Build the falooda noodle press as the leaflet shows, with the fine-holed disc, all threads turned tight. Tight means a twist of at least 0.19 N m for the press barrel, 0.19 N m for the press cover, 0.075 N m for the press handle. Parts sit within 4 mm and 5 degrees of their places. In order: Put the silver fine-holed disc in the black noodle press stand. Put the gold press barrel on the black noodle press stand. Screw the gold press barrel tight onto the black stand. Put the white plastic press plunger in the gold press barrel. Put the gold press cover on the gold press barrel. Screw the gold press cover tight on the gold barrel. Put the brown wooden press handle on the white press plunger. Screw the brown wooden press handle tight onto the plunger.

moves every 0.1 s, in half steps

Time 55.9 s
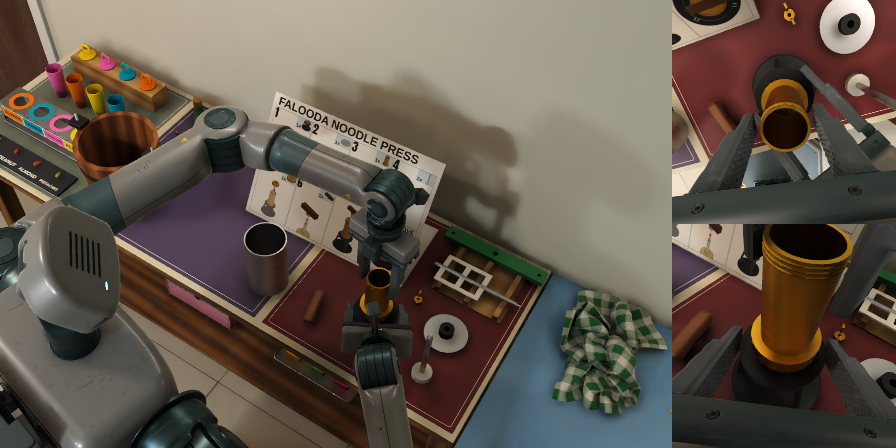C551 R524836470506557582600500493092e528833339 L524812468500600500582500442062e449753509

L496498500500368500500
L496498500500366500500
L496498500500374500500
L498498500500412500500
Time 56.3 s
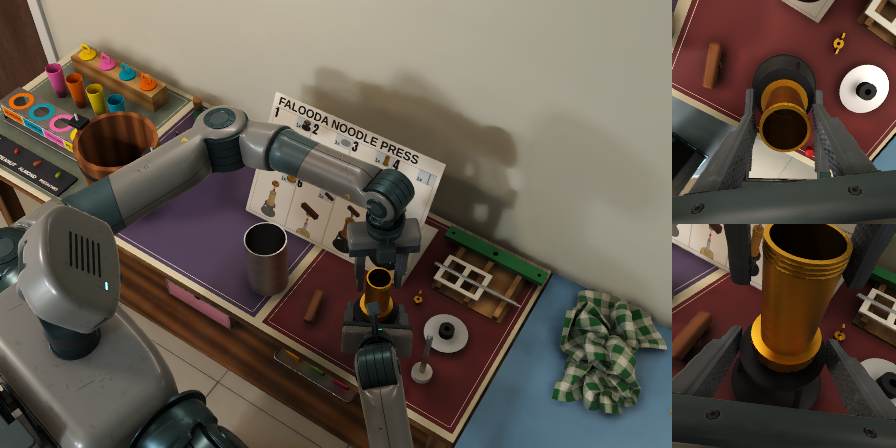C551 R524836470506557582600500493092e528833339 L523812468500600500600500510062e449753509

L498498500500456500500
hold
hold
hold
L498498500500500500476
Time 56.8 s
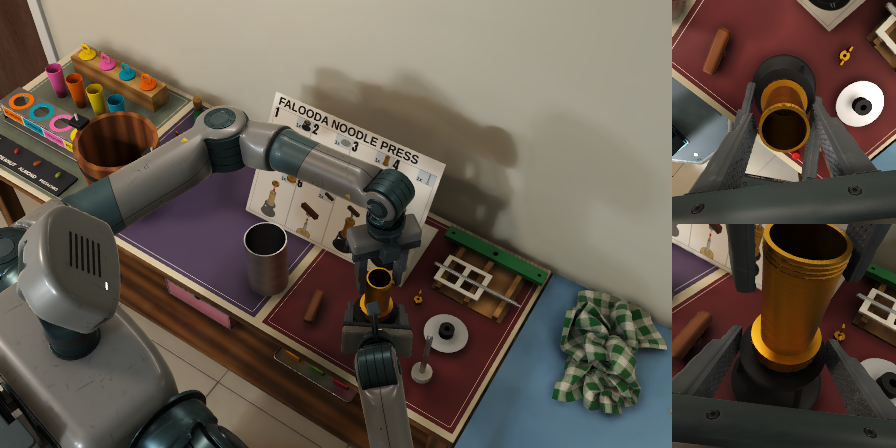C551 R524836470506557582600500493092e528833339 L524812468500600500596500529062e449753509

hold
hold
hold
L498498500500526500500
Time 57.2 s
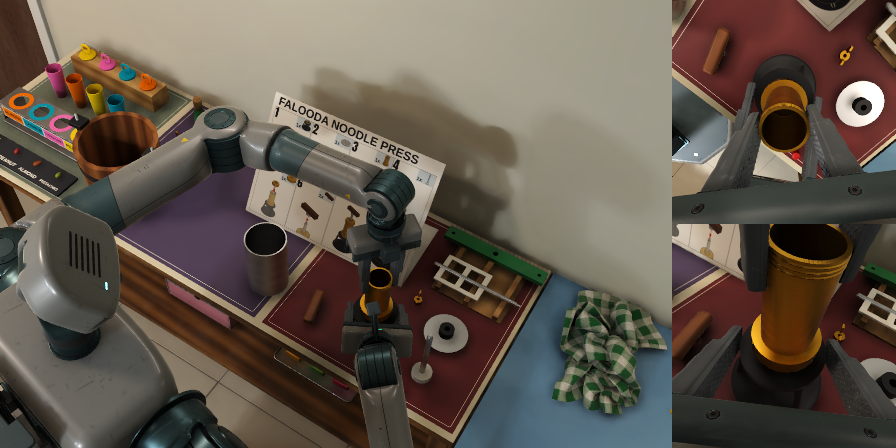C551 R524836470506557582600500493092e528833339 L524812468500600500596500529049e449753509

L498498500500570500500
L496498500500608500500
L496498500500626500500
L496498500500632500500
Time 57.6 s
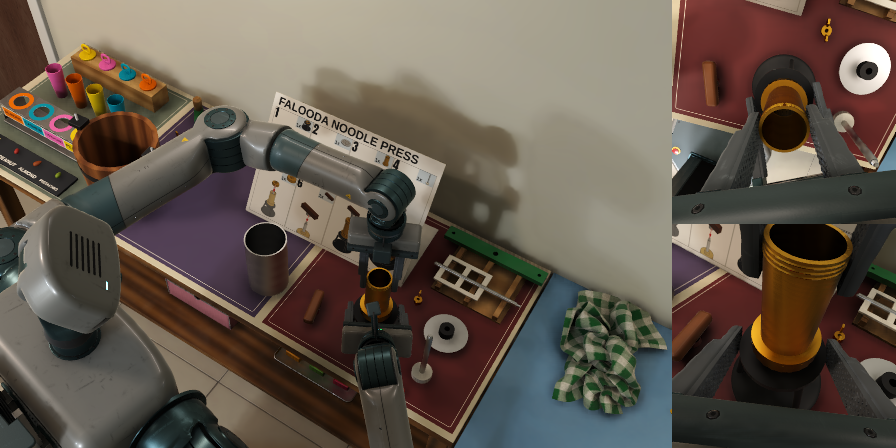C551 R524836470506557582600500493092e528833339 L524812468500600500597500475049e449753509

L496498500500632500500
L496498500500632500500
L494498500500632500500
L494498500500634500500
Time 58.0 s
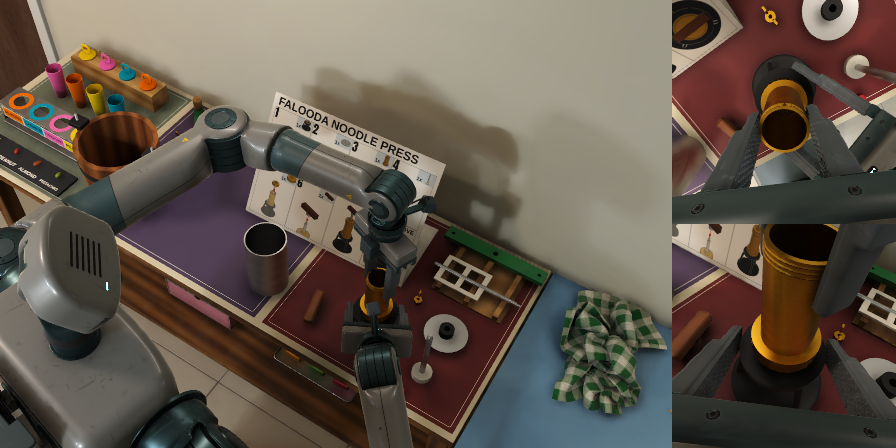C551 R524836470506557582600500493092e528834339 L524812468500600500548500412049e449753508

L494498500500634498500
L494498502500634498500
L494498502500634500500
L494498502500632500500
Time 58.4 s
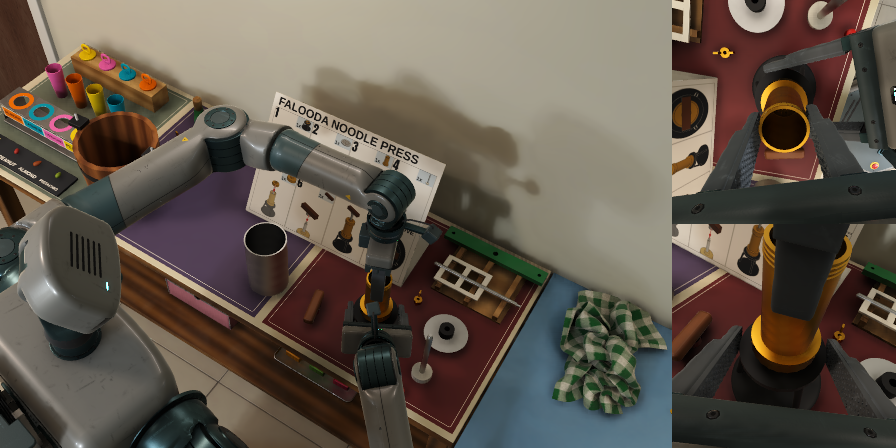C551 R524836470506557582600500493092e528834339 L524813468501600500467500405049e449753509

L494500504500632500500
L494498504502632500500
L494498504502634500500
L494500504502634500500
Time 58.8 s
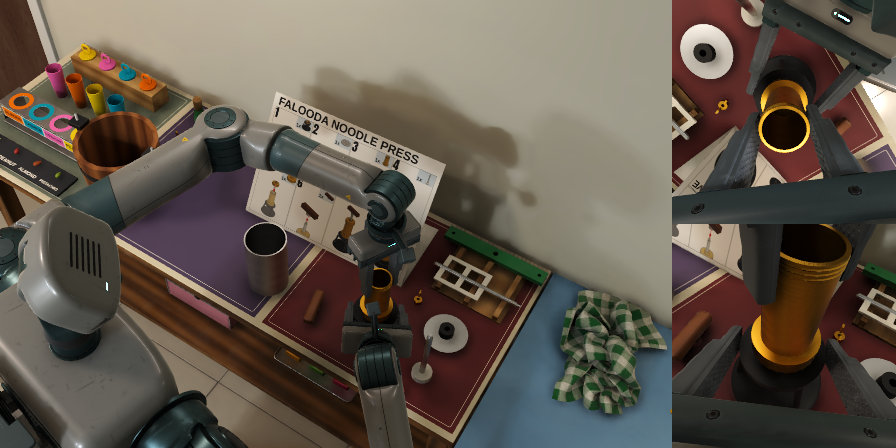C551 R524836470506557582600500493092e528834339 L524813467500600499409500459049e449753509

L494498506502634500500
L496498506502632500500
L496498506502632498500
L496500506502632498500
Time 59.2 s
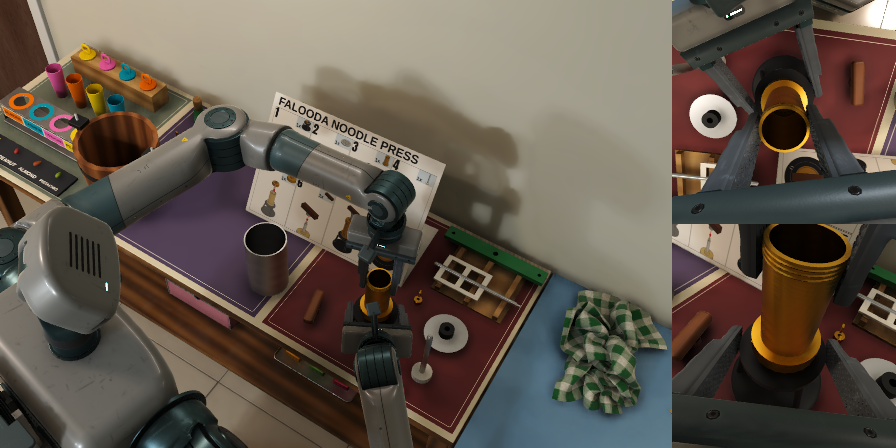C551 R524836470506557582600500493092e528833339 L523813467500600499408500540049e449752509

L498500506502632498500
L498500504500632498500
L498498504500634498500
L498498504500634498500
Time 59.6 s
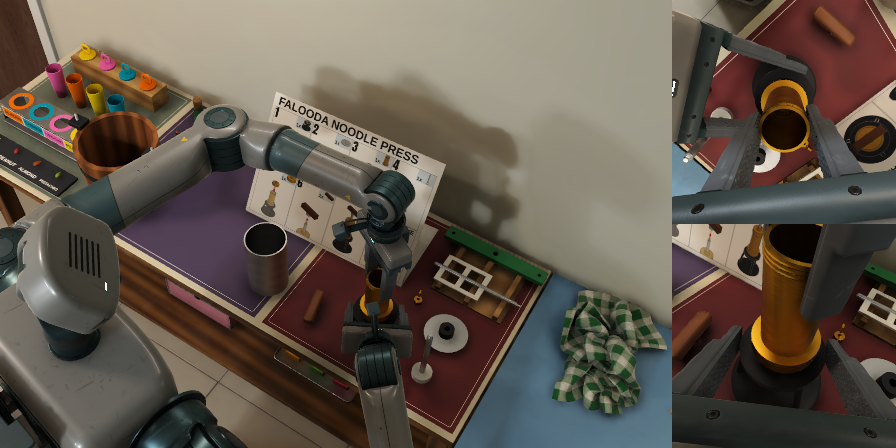C551 R524836470506557582600500493092e528833339 L523813468500600500467500594049e449752509

R498498500 L498500504500634498500
L500498502500608498500
L500498502500564498500
hold
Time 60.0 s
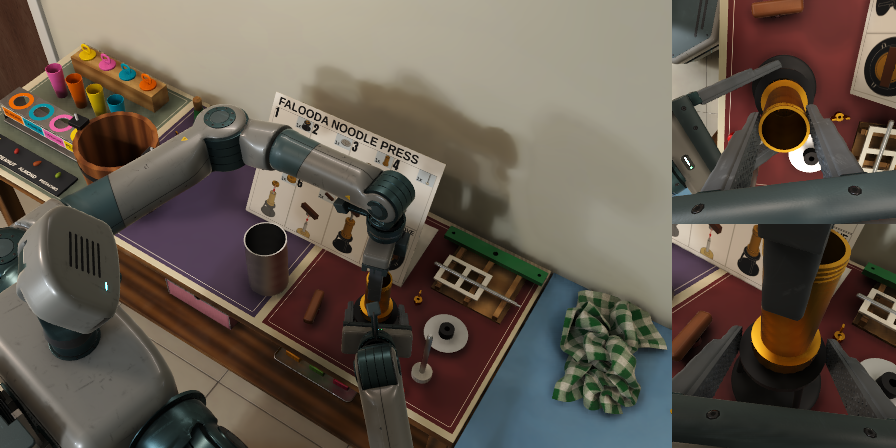C551 R524836470506557582600500493092e528833339 L523813468500600500533500595049e449752509

hold
hold
hold
L498498502500500498513
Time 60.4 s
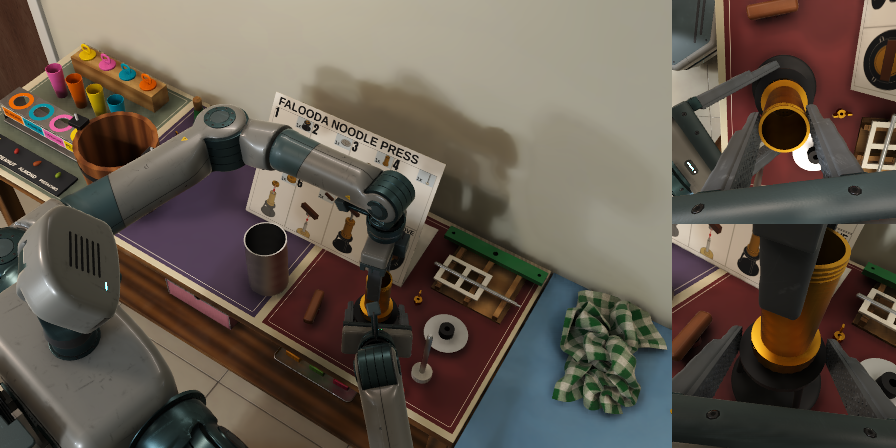C551 R524836470506557582600500493092e528833339 L523813468500600500535500594049e449752509

hold
hold
hold
L498498500500474500500
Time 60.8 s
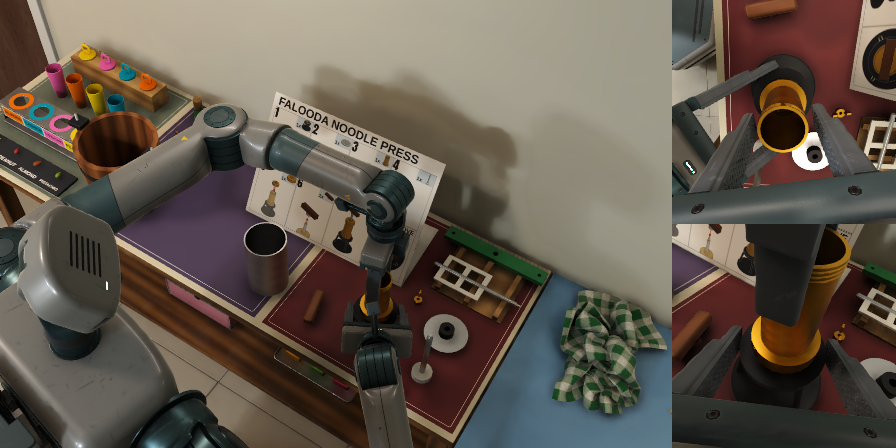C551 R524836470506557582600500493092e528834339 L523813468500600500536500593062e449752509

L498498500500430500500
L498498498500392500500
L496498498500374500500e502512498
L496498500498368500500
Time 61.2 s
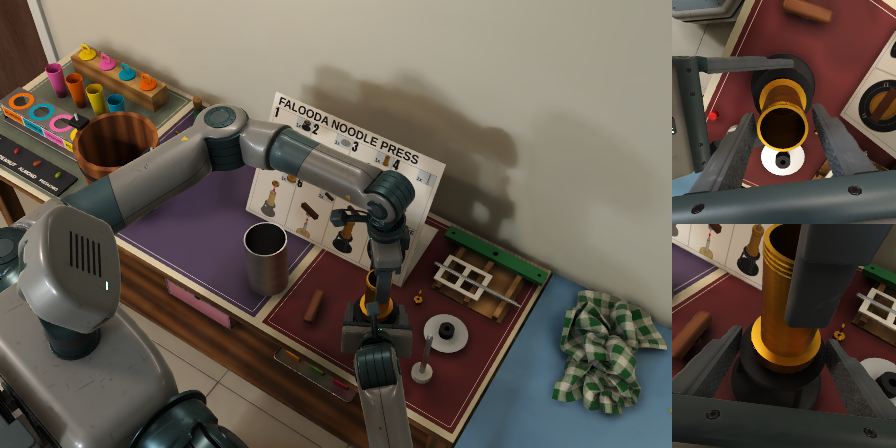C551 R524836470506557582600500493092e528834339 L524813468500600500482500598062e449752509

L496498500498366500500
L498498502500366500500
L498498500500368500500
L498498500500368500500
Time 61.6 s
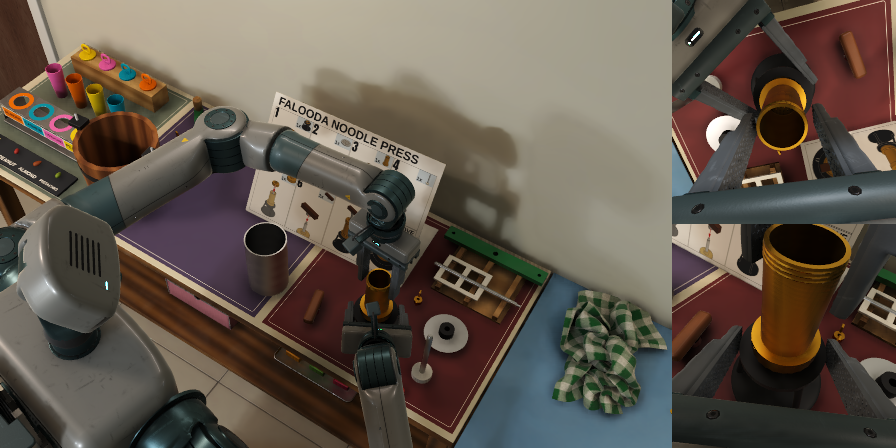C551 R524836470506557582600500493092e528833339 L524813468500600500416500554062e449753509

L498498500500366500500
L498498500500366500500
L498498500500366500500
L496498500500368498500
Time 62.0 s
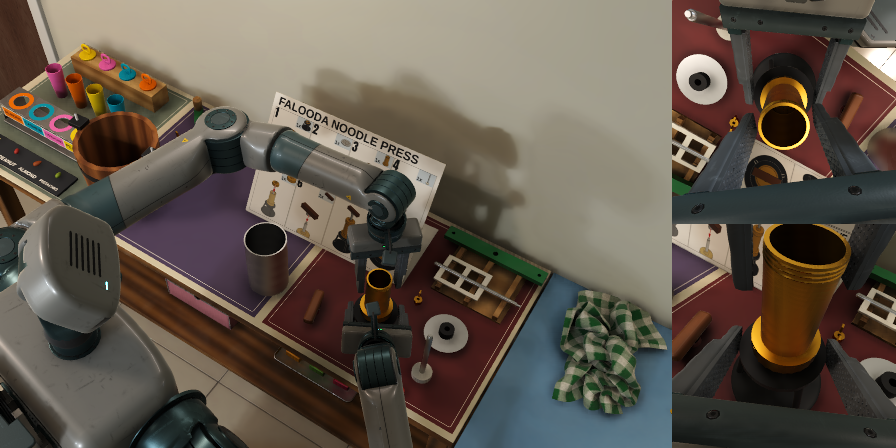C551 R524836470506557582600500493092e528833339 L524813468500600500403500474062e449753508

L496498500500368498500
L496498500500368500500
L498498498498366500500
L498498498500366500500
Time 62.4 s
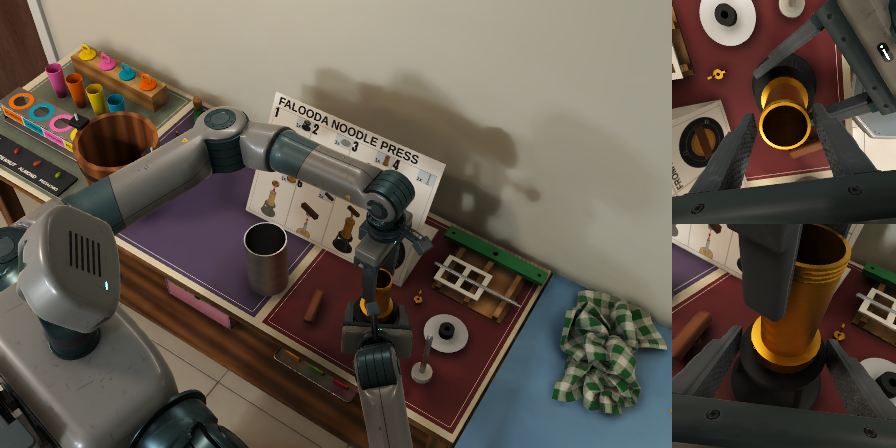C551 R524836470506557582600500493092e528833339 L524813468500600500453500412062e449754509

L498498500500366500500
L496498500500368500500
L496498500500368500500
L496498500500366500500
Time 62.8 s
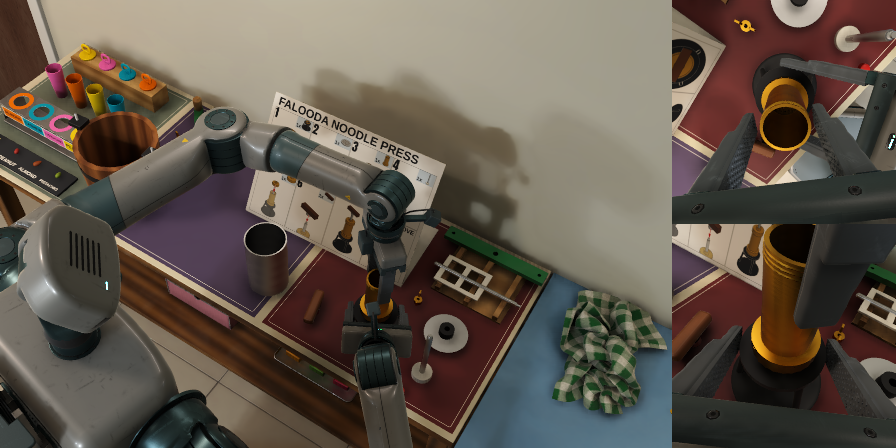C551 R524836470506557582600500493092e528833339 L523813468500600500533500406062e449754509

L498498500500366500500
L498498500500366500500
L498498500500368500500
L498498500500368500500
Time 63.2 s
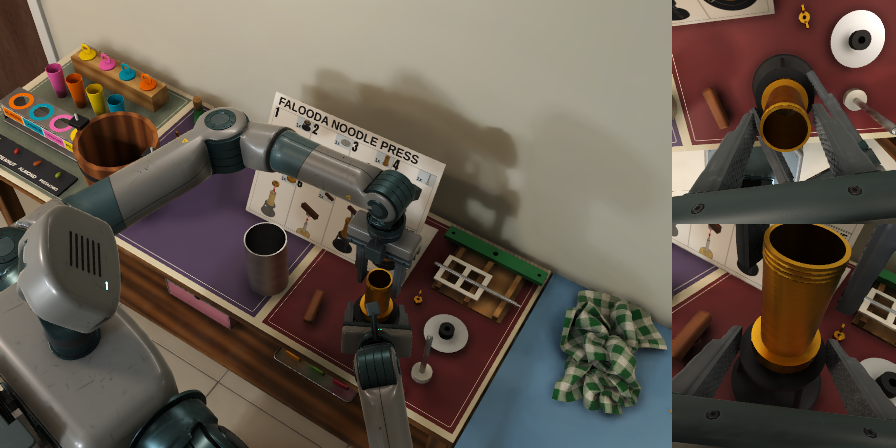C551 R524836470506557582600500493092e528833339 L524813468500600500587500451062e449754509

L496498500500368500500
L496498500500392500500
L496498500500434500500
hold
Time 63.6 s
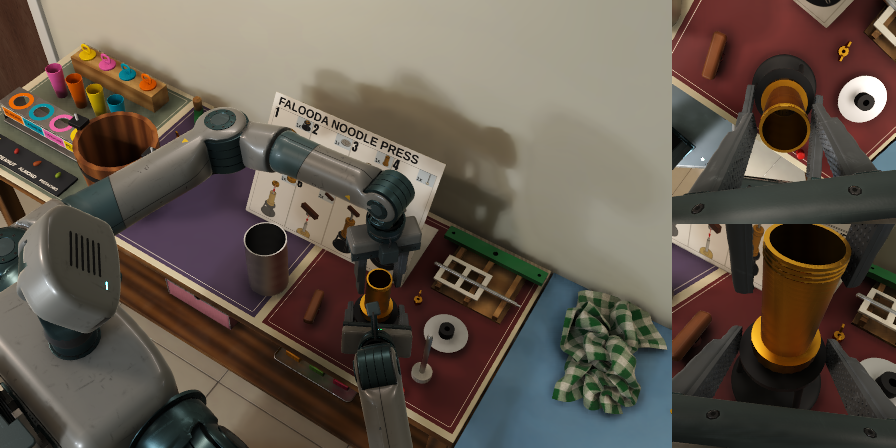C551 R524836470506557582600500493092e528833339 L523813468500600500597500526062e449754509

hold
hold
L498498500500500500476
hold
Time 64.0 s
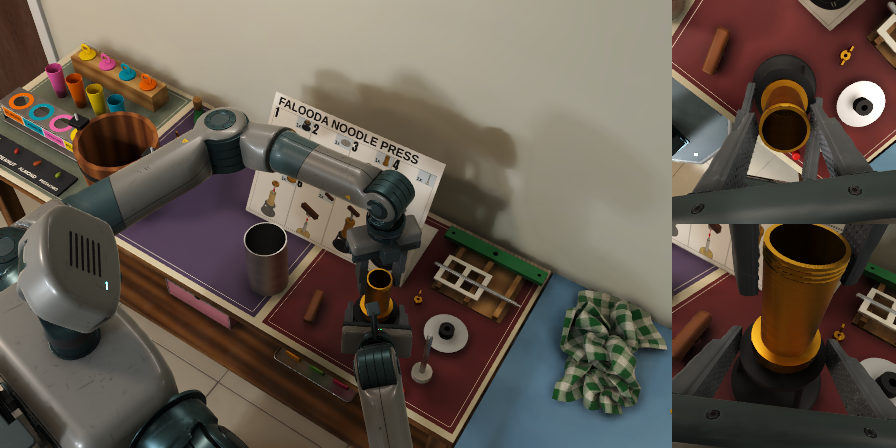C551 R524836470506557582600500493092e528833339 L523813468500600500596500529059e449754509

hold
hold
L496498500500508500500
L496498500500546500500
L496498500500590500500
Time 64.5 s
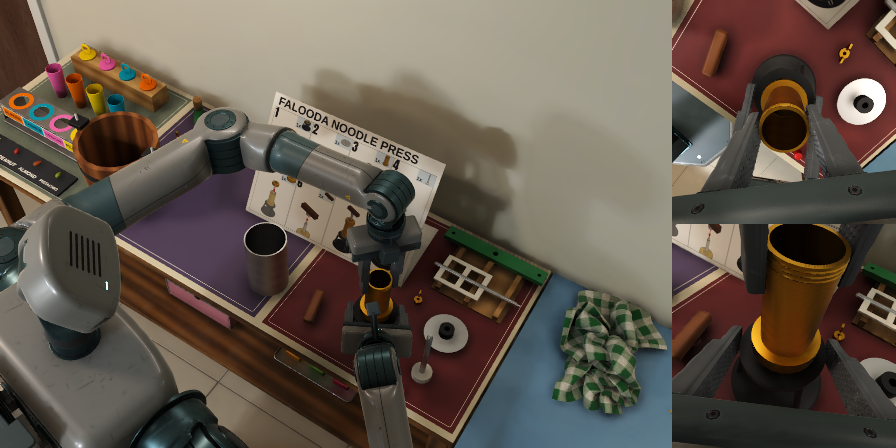C551 R524836470506557582600500492092e528833339 L524813468500600500598500521049e449754509

L496498500500620500500
L496498500500630500500
L496498500500634498500
L496498500500634498500
